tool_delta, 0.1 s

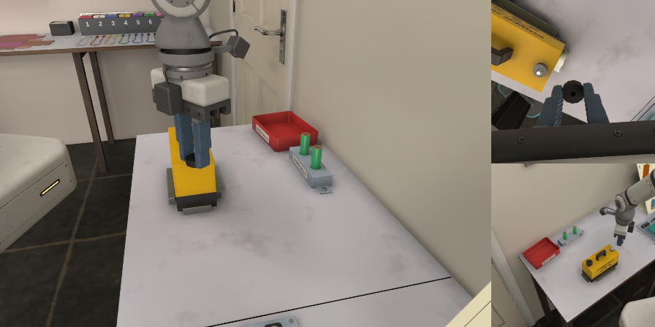R -78 240 459, -1 100 0, 73 1 -68, 25. Base. Camera 1182, 0 49 87, 100 1 0

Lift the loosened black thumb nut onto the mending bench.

R489515522500501560475 B500500500
